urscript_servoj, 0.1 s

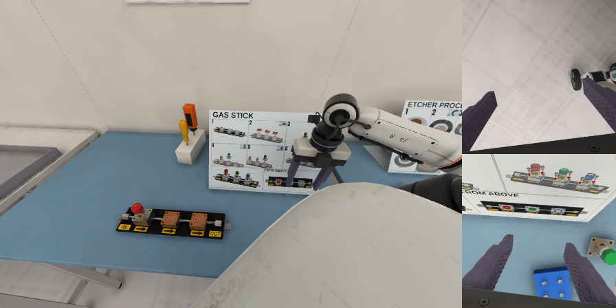R joints 112 119 -105 137 -94 100 -111, 216 -441 959, 1 1 -100, -77 -64 -1, 76. L joints 11 129 -2 91 129 -99 0, 329 500 1210, 0 0 -100, 0 -100 0, 128. Torso joints 393. Base. Head -41 41. Camera 133 -56 1370, 56 -50 -66, -66 -75 0
servoj([1.9509, 2.0780, -1.8265, 2.3981, -1.6349, 1.7434, -1.9288]) # right
rq_move(104) # right
servoj([0.1843, 2.2474, -0.0322, 1.5869, 2.2476, -1.7198, -0.0077]) # left
rq_move(0) # left
set_torso([0.393])
set_base([0.000, 0.000, 0.0000])
set_head([-0.7212, 0.7217])

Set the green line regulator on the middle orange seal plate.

servoj([1.7829, 2.2480, -1.6921, 2.3867, -1.6243, 1.6957, -2.1157]) # right
rq_move(98) # right
servoj([0.1842, 2.2475, -0.0321, 1.5877, 2.2468, -1.7192, -0.0071]) # left
set_head([-0.7196, 0.7210])
